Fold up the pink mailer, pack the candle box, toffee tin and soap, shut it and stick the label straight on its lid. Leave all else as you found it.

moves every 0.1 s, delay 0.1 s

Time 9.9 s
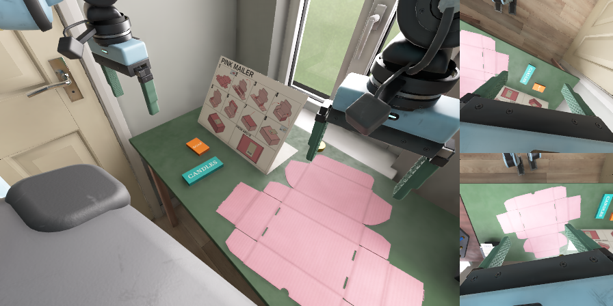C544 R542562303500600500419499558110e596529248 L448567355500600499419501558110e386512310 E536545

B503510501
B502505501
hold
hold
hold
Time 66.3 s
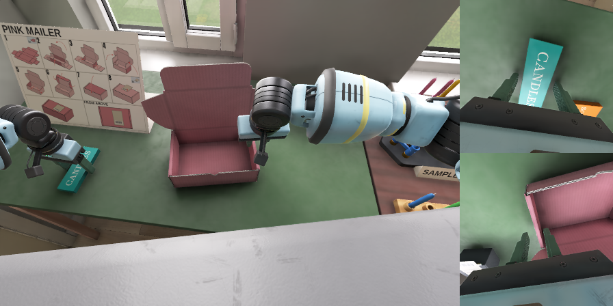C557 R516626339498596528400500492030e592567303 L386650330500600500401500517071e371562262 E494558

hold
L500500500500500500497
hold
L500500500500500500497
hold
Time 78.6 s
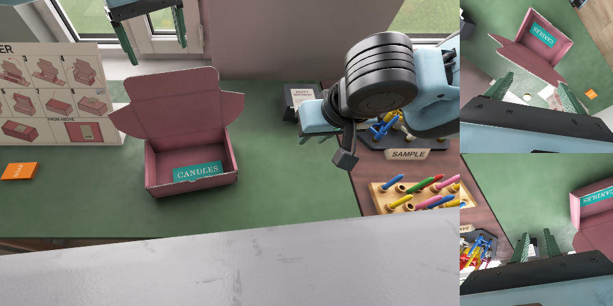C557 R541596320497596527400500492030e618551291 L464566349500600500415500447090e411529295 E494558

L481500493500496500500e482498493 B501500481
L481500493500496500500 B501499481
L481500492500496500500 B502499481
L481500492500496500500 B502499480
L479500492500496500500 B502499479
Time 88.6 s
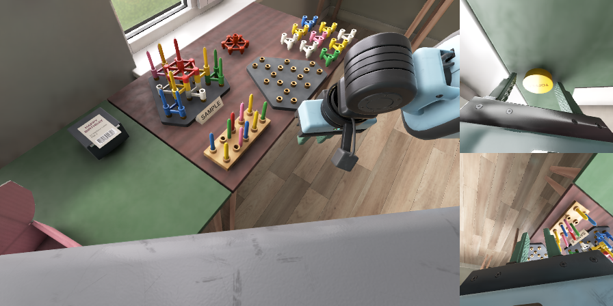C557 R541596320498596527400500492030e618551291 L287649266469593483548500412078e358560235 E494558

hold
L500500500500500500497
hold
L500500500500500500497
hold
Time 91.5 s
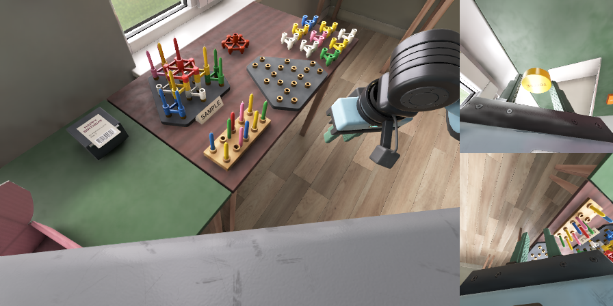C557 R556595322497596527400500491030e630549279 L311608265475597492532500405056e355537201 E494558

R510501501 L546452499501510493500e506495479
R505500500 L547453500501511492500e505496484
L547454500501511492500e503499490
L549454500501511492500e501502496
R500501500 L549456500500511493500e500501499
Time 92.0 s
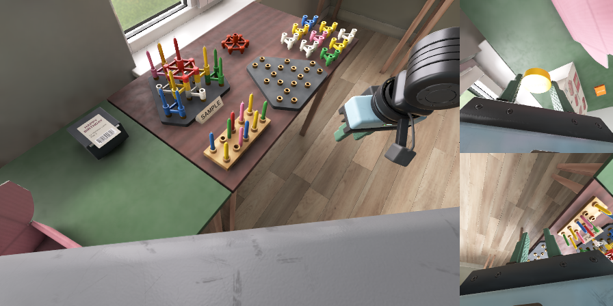C557 R561595322498596527400500491030e632548275 L336582265486599498514500401056e358535190 E494558

L553463500500512493500
L556473499500513493500e500493502
L558483498500513494500e501488501
L558494497499512495500
L549499498499510496500
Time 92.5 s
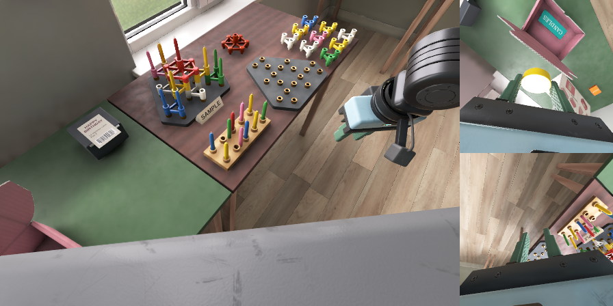C557 R561595322498596527400500492030e632548275 L364565264496600501492500400056e358532190 E494558

L533499499500508497500
L518500500
hold
hold
hold
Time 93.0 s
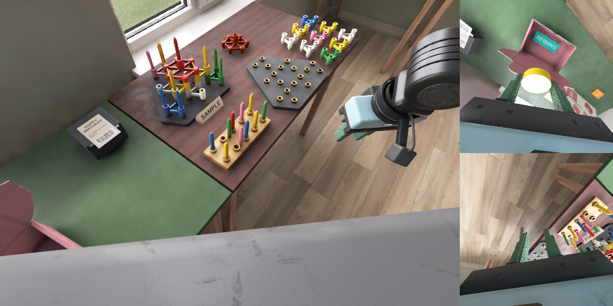C557 R561595322498596527400500492030e632548275 L379564263499600501481500402056e358532192 E494558

hold
hold
L501500501
B500500501
L501500502500501500500 B500500502
L501500503 B500500503
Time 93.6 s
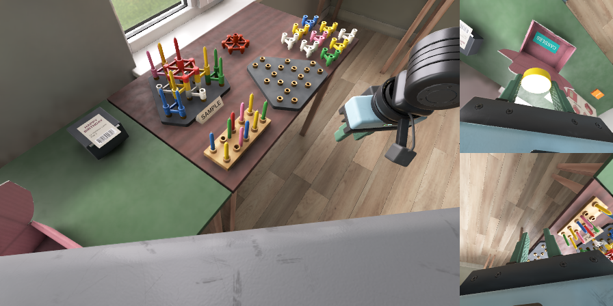C557 R561595322498596527400500492030e633548275 L380564263500600500481500402056e358532193 E494558

L502500504 B500500504
L502500505500501500500 B500501505
L502499506 B499501506
L503500506500502500500 B499500507
L504500506 B499500508
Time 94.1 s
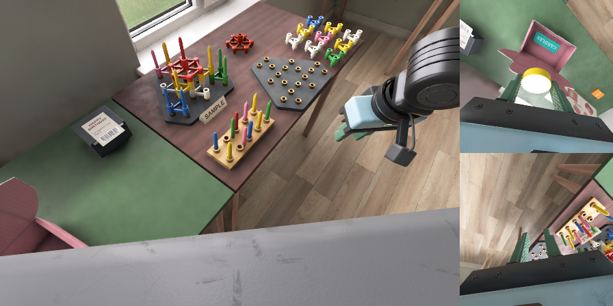C557 R561595322498596527400500492030e633548274 L381564266500600500479500402056e357533196 E494558

L505499508500502500500 B500501509
L504500509 B500501510
L504501510500502500500 B499501510
L505500510500503500500 B499500511
L506499510500503500500 B499500512
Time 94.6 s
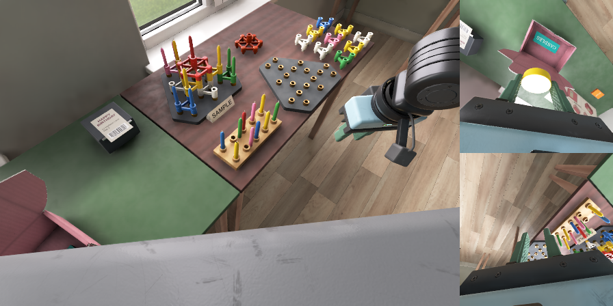C557 R561595322498596527400500492030e633548274 L383564270500600500475500403056e355534202 E494558

L507499512500502500500 B499501513
L507500513500502500500 B499501514
L506501513500503500500 B500501515
L508500513500503500500 B499501515
L509500514500503500500 B499501516
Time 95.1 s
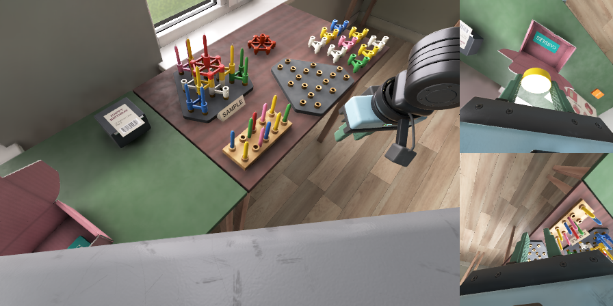C557 R561595322498596527400500492030e633548274 L387564277500600500470500405056e354536212 E494558

L509500514500503500500 B499501517
L510500514500504500500 B499501518
L510500515500504500500 B499501518
L511500516500504500500 B499501519
L512500516500504500500e503503524 B499501519
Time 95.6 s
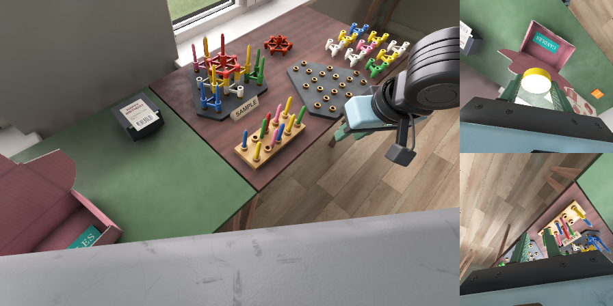C557 R561595322498596527400500492030e633548274 L392564285500600500464500407056e354539225 E494558

L512500516500504500500e503500521 B498501520
L512499517500504500500e504502523 B498502521
L513500517500504500500 B499502521
L513500517500504500500 B499501522
L514500518500504500500 B499501522
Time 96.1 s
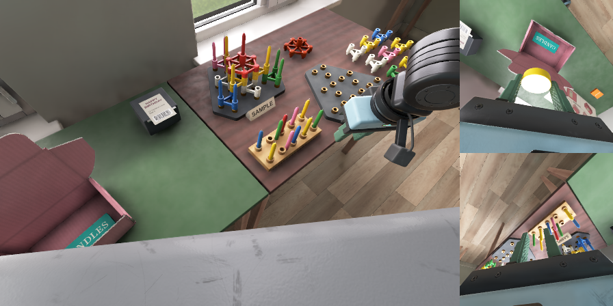C557 R561595322498596527400500492030e633548274 L399564294500600500457500410056e357541238 E494558

L516500517500505500500 B499501523
L516500517501505500500 B498502523
L516500517501505500500 B498502523
L516500517500505500500 B498502524
L517499517500505500500 B499501524
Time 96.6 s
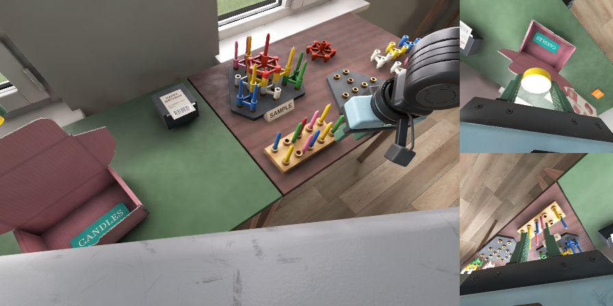C557 R561595322498596527400500492030e633548274 L407564304500600500449500414056e361543251 E494558

L518499517500505500500 B499501525
L519500517500504500500e512498521 B499501525
L518501517500504500500e512497520 B498502525
L519500516500505499500 B498502525
L519500515500505499500 B498502525
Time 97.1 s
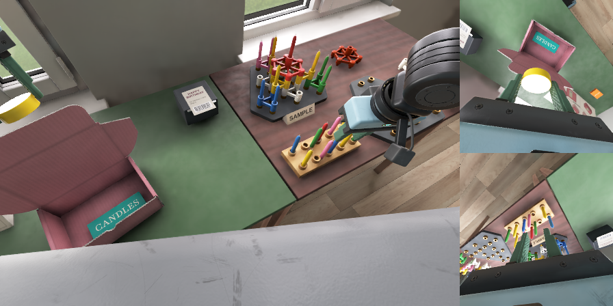C557 R561596322498596527400500492030e633548274 L417565313500600500441500419056e368542263 E494558

L520499516501505500500 B498501525
L521500516501505500500 B499501525
L521500515500505500500 B499501525
L520500515500505500500 B498502525
L520500515500505500500 B498502525
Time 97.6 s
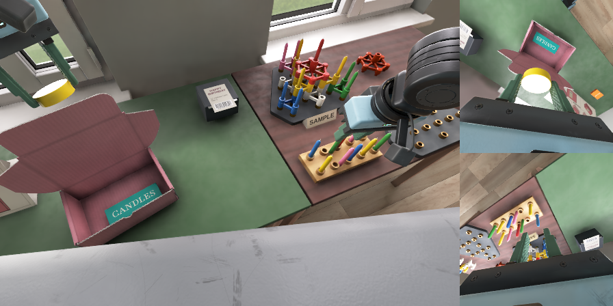C557 R561595322498596527400500492030e633548274 L428564321500600500434500425056e376542274 E494558

L521499513500505500500 B498502525
L522500513500505500500 B499501525
L522500513501505500500 B499501525
L522500513501505500500 B499502525
L521500512500505500500 B498502525
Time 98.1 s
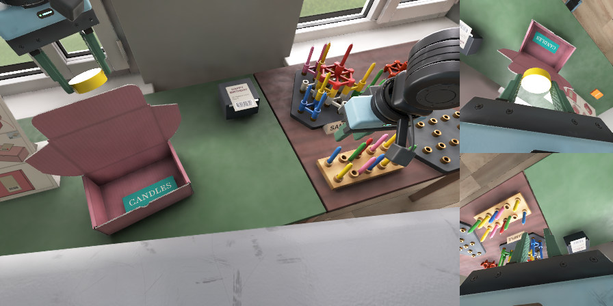C557 R561595322498596527400500492030e633548273 L440564328500600500427500432056e386542283 E494558

L521500511500505500500 B498502524
L521500510500505500500 B498501524
L522500510500505500500 B499501524
L522500510500505500500 B499501523
L521499510500504500500 B499502522
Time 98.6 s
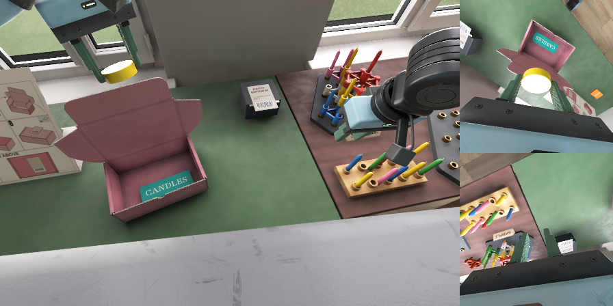C557 R561595322498596527400500492030e633548274 L451564334500600500421500439056e396541290 E494558

L520499509500504500500e517494508 B498502522
L520500508501504500500 B498501522
L520500507501504500500 B498501522
L521500507500505500500 B499501521
L519500507500504500500 B499501520
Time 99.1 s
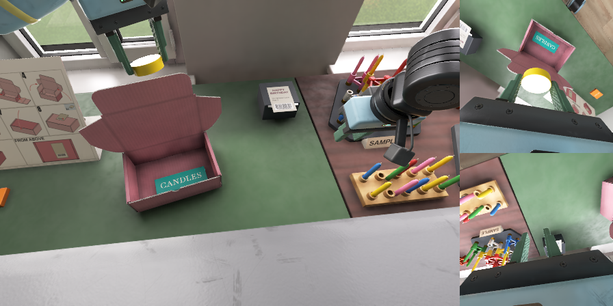C557 R561596322498596527400500492030e633548274 L463565339500600500416500445056e406539295 E494558

L518500506500504500500 B499501520
L518500505500504500500 B499502520
L518499505500504500500 B499502519
L517500505500503500500 B499501518
L517500505500503500500 B499501517
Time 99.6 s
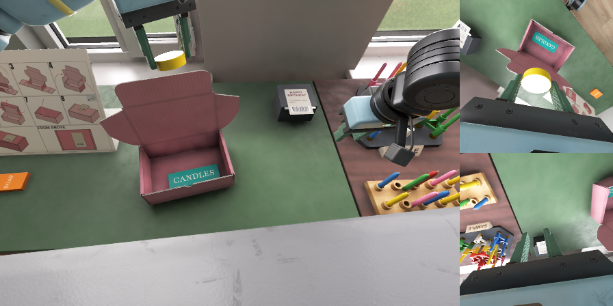C557 R561596322498596527400500492030e633548274 L473564342500600500412500452056e416537298 E494558

L517500504500503500500 B499501516
L515500504500503500500 B499501516
L514500503500503499500 B499501515
L514500503501503499500 B499501514
L513499503501503500500 B499501513
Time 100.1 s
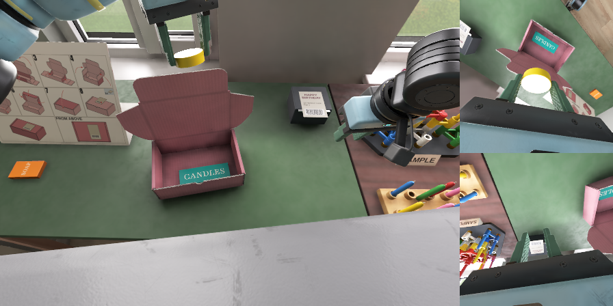C557 R561596322498596527400500492030e633548274 L481565344501600500410500457056e424536299 E494558

L512499502500503501500 B499500513
L512500502 B499500512
L511500502500502500500 B499501511
L510500502500502500500 B499501510
L508500501500502500500 B500501509
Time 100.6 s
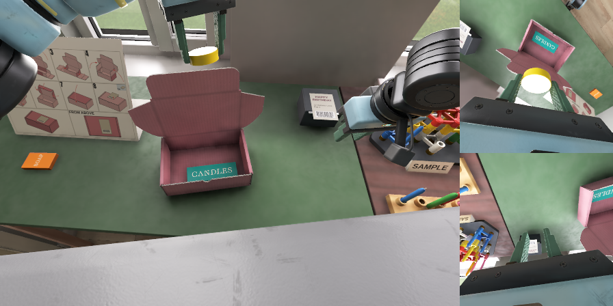C557 R560596322498596527400500492030e632548274 L487564345500600500408500461056e430535300 E494558

L508500501 B500500508
L507500502500501500500 B500500507
L507500501500501500500 B499500506
L506500500 B499501506
L503500500500501500500 B500501505
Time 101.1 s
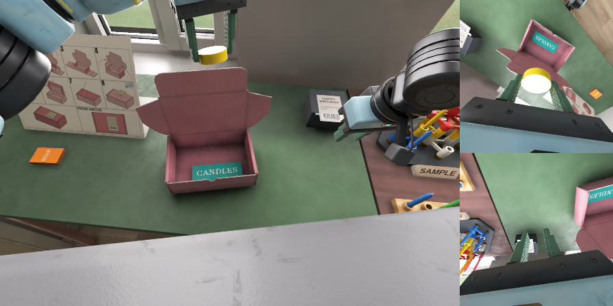C557 R561596322498596527400500492030e632548275 L491565346500600500407500463056e434534300 E494558

L503500501 B500500504
L503500501500501500500
L503500500 B500500501
hold
hold
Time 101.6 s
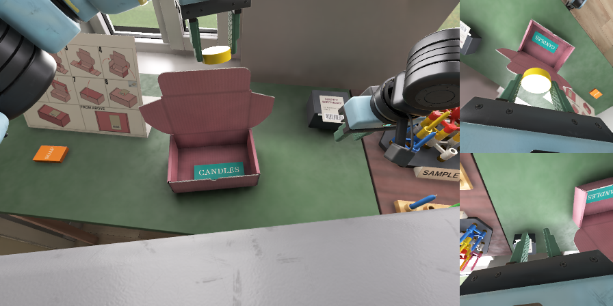C557 R560596322498596527400500492030e632548275 L493565346500600500407500464056e436534300 E494558

hold
hold
hold
L503507495501501500500e496501500
L507516490502502500500e491501500
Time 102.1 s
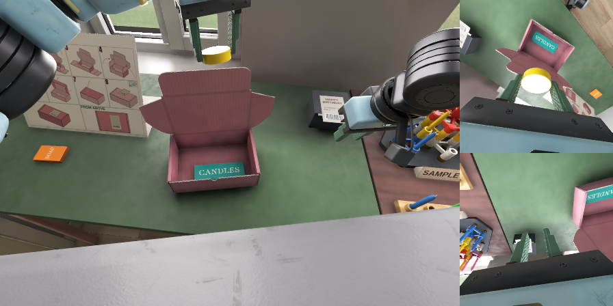C557 R561596322498596527400500492030e632548275 L493565346500600500407500464056e436534300 E494558

L510531486504503501500e488503500
L512544484506504502500e489513500
L512552486507505502500e492523500
L510559491507505501500e495530500
L508562496509507502500e497531498
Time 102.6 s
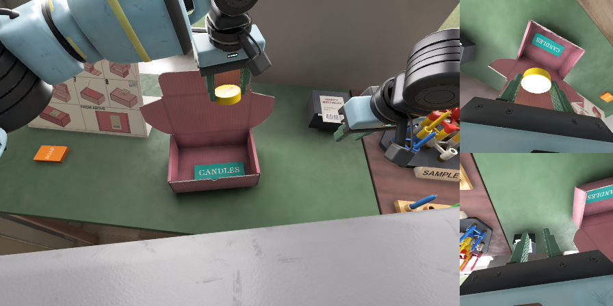C557 R561596322498596527400500492030e632548275 L498587339497599510404500471056e431540300 E494558

L506560499511508502500e499533497
L506562502512509503500e500535495
L504562505512509503500e502533495
L503559509511508502500e504529494
L501559512507506502500e507528493
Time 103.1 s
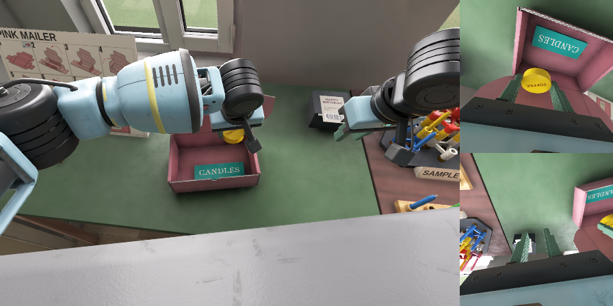C557 R561596322498596527400500492030e632548275 L501620339496595531401500487056e431557298 E494558

L500553512504503501500e510525493
L499547509e510523493
L499535505e508518494
L499523502e506512495
L500514501e504507497
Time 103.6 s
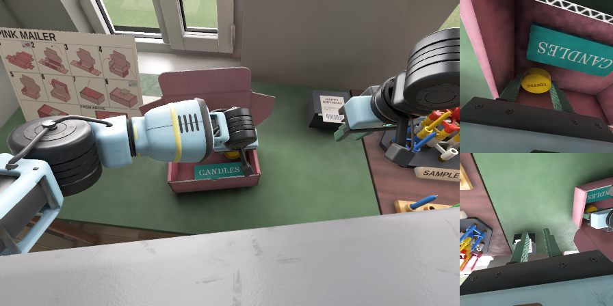C557 R561595322498596527400500492030e632548275 L501645344496593536400500490056e436571294 E494558

L500508501
hold
L500500500500500500508
hold
hold
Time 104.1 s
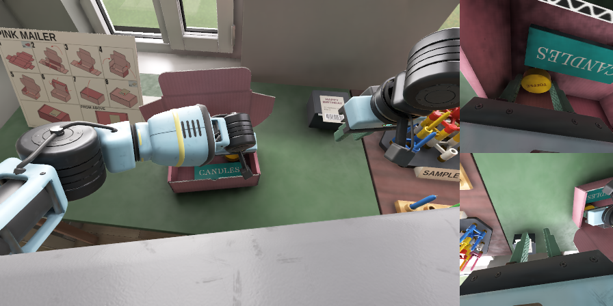C557 R561595322498596527400500492030e632548275 L502648344496593536400500490063e437573294 E494558

hold
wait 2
L500490500
L500479500
L500463498
L498453495500500500540e487475508
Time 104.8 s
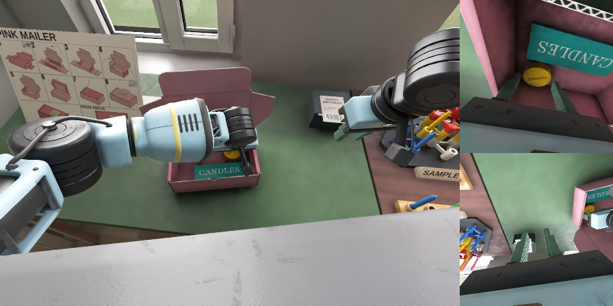C557 R561595322498596527400500492030e632548275 L502642344496593536400500490064e435571294 E494558

L490453493500500500540e480473507
L479463491499501500540
L463478493498502500529
L450490497497502500500
L441499499497502500500e448493487
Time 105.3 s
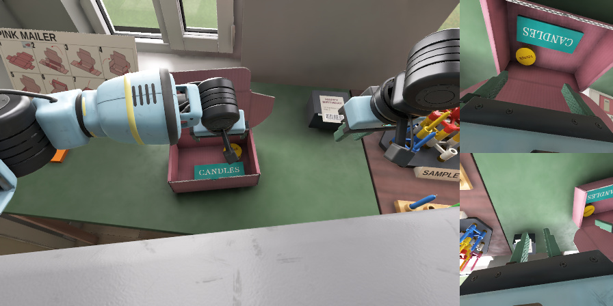C557 R561596322498596527400500492030e632548275 L490623340497594535400500492110e421560296 E494558

L437501500497503500500e446492482
L437502500497503500500e449494479
L437503499497503500500e452494475
L438504499498503500500e456494473
L438503500498502500500e460493472
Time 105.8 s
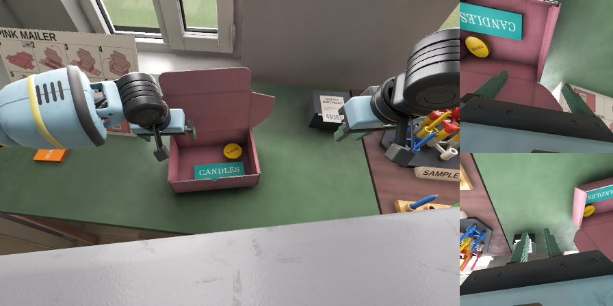C557 R561596322498596527400500492030e632548275 L456623340499595530400500498110e394557286 E494558

L436505500497502501500e464495471
L436504502498502501500e468494471
L437505502498502500500e472495472
L438506502498502500500e476496473
L438504502e481496476
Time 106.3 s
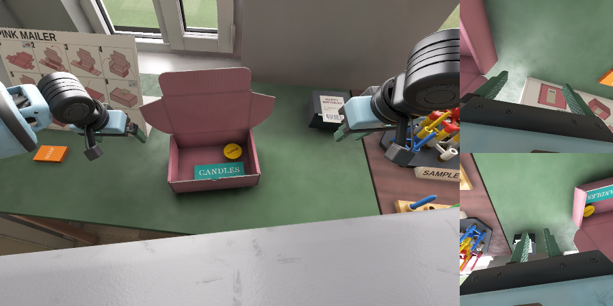C557 R561596322498596527400500492030e632548275 L422626340501597526400500502110e375553270 E494558

L438505502498501500500
L437506502498502500500
L438506502498502501500
L438505502499502501500
L437506502e495499492
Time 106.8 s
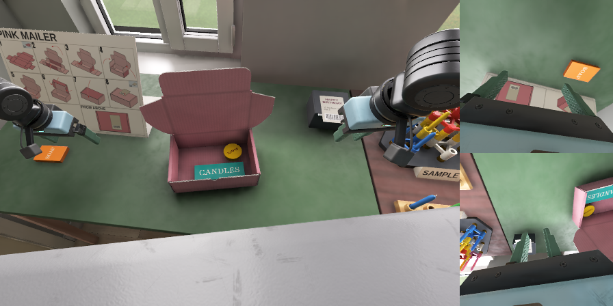C557 R561596322498596527400500492030e632548275 L388629342501597523400500505110e366553259 E494558

L440506501
L444504502
L458505501
L474503501
L488501500
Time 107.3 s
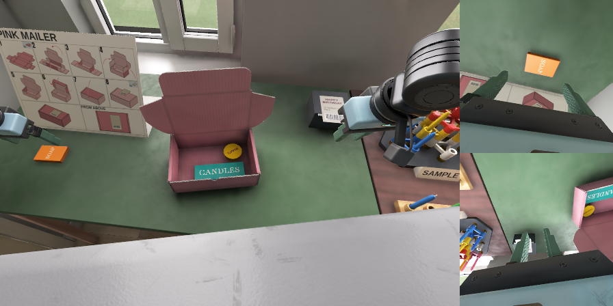C557 R561596322498596527400500492030e632548275 L360632343502597523400500506110e365554257 E494558

hold
L500500501
L500500500499500500500
L500500500
hold
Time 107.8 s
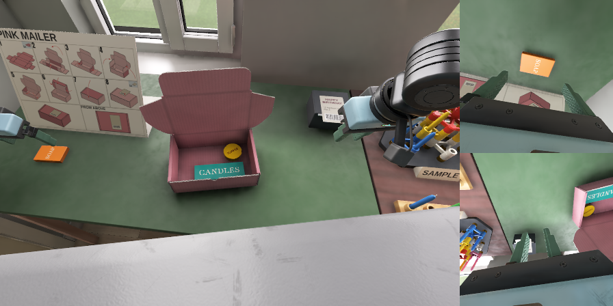C557 R561596322498596527400500492030e632548275 L358632343502597522400500506110e366555257 E494558

L500502500500500500497
L500508500
L501517500500500500497
L501525500
L501530500
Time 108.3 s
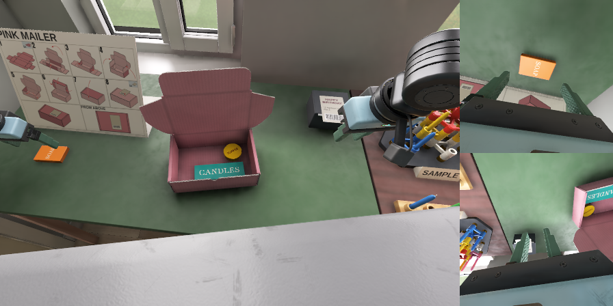C557 R561596323498596527400500492030e632548275 L358637343502598522400500506104e367556258 E494558

L501527500
L501522500
L500515500e504504504
L499510500
L499504500
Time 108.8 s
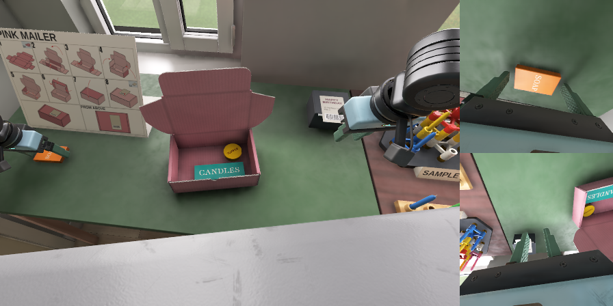C557 R561596322498596527400500492030e632548275 L359649343502597522400500506104e370562261 E494558

hold
hold
L500500500500499500497
hold
L500500500500500500497
L500500500500501500497
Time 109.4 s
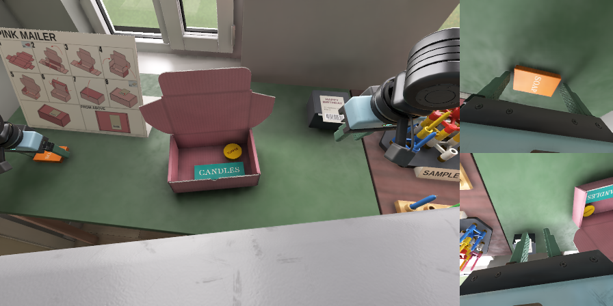C557 R561595322498596527400500492030e632548275 L358649343501597522400500505100e371562262 E494558

hold
L500500500500500500497
hold
L500500500500500500497
hold
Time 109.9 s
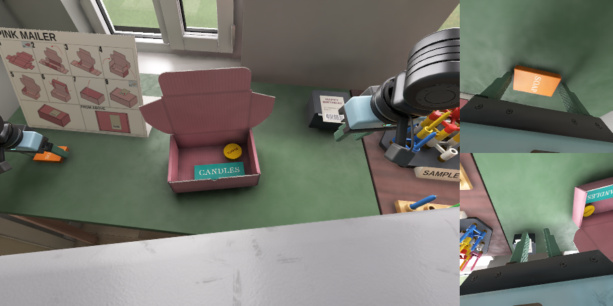C557 R561595322498596527400500492030e632548275 L358649343502597522400500506092e371563262 E494558

L500500500500500500497
hold
L500500500500500500497
hold
L500500500500500500497
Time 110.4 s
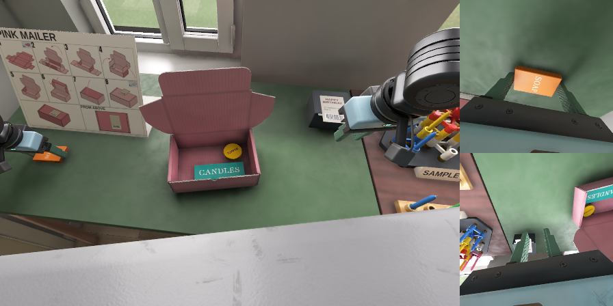C557 R561595322498596527400500492030e632548275 L358649343502597522400500506085e371563262 E494558

hold
L500500500500500500497
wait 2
L500491500
L500479500
L501463500
L504452499
L512453498
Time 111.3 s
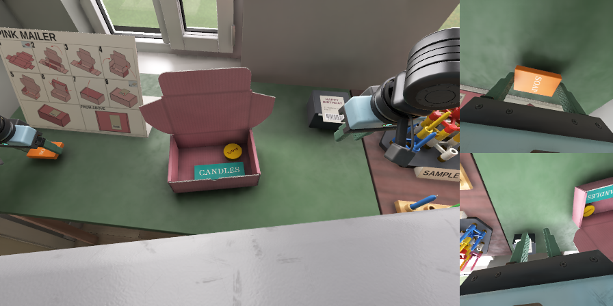C557 R561595322498596527400500492030e632548275 L359641343501597522400500506085e368558259 E494558

L525463497
L541478496e495486495
L553490495
L560496494500500500500
L563498493
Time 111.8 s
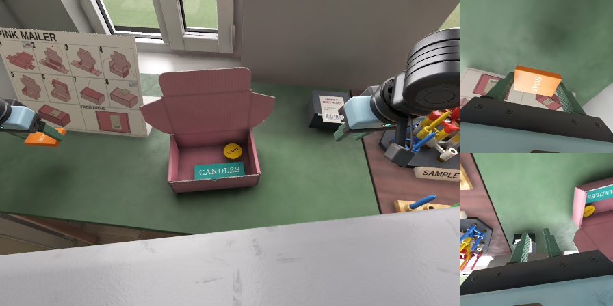C557 R561596322498596527400500492030e632548275 L375624341501597523400500506085e364550255 E494558

L563498494
L563498495e510500517
L562497495e513499521
L563497495e515501523
L563498494e519504526
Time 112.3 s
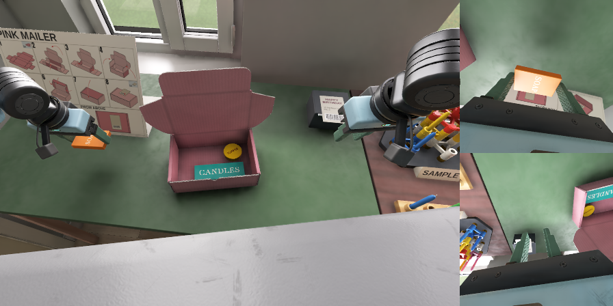C557 R561596322498596527400500492030e632548275 L409623338501597523400499506085e368550262 E494558

L562497494500499499500e522504527
L563496496e527504529
L562499497500498500500e532506531
L563501499500496500500e538507533
L562503501500495499500e542508532
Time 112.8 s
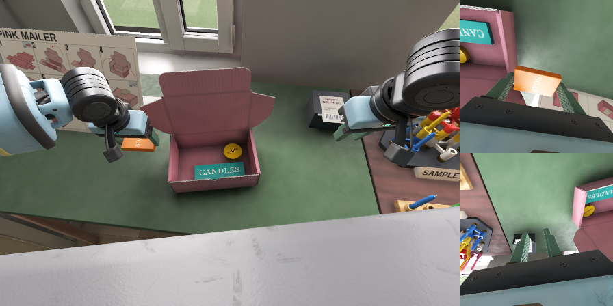C557 R561596323498596527400500492030e632548275 L443621335501597523400500504085e381553278 E494558

L560504503500493499500e546508529
L553504504500492500500e545508524
L540503503500494500500e536506517
L526503502500497500500
L513501502
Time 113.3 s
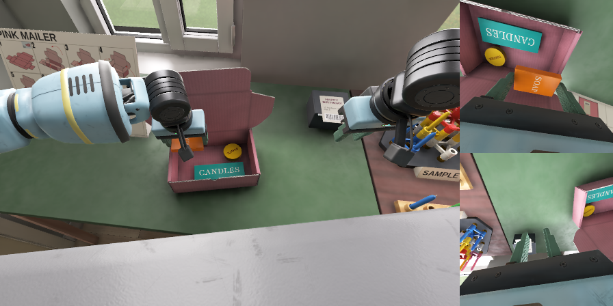C557 R561596322498596527400500492030e632548275 L472623336498597522400500492085e404557291 E494558

L504500501500499499500
hold
hold
L500507503
L500516507
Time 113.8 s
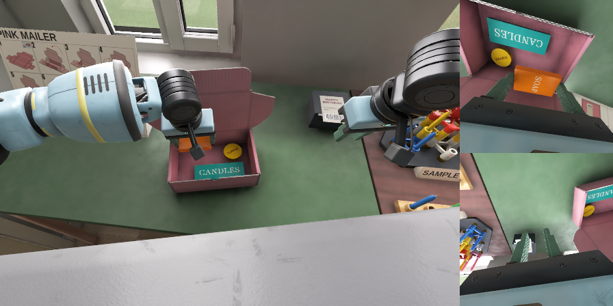C557 R561596322498596527400500492030e632548275 L476624337498597522401500490085e407558293 E494558

L500529509
L500538510
L499540507e511518499
L500535504
L500525501
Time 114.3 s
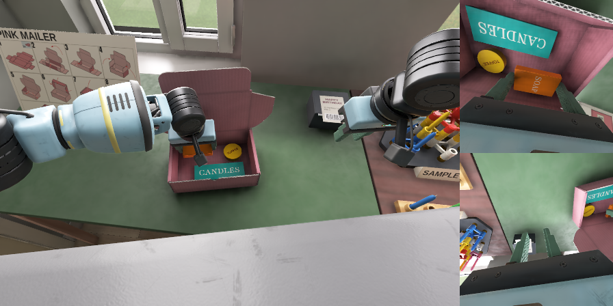C557 R561596322498596527400500492030e632548275 L475639341498598522401500490085e411565292 E494558

L500517500
L500510500
L500506500
hold
L500501500500500501508
